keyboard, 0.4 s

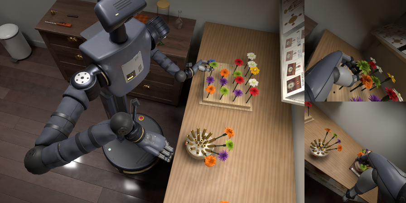R 1 836 318, 0 100 -1, 98 0 -20, 96, tips 15 -12 123, 21 106 124, 4 106 125, -13 107 122, -28 104 102. L 368 1119 961, 98 16 -14, -15 5 -99, 5, tips 15 -38 124, 24 -59 125, 7 -57 125, -10 -42 57, -22 -42 52. Base. Camera 2076, -1 84 54, 100 1 0

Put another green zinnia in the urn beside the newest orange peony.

L> d17 r80 s36 k1 e9 l3 x5 little -1 -1 -2
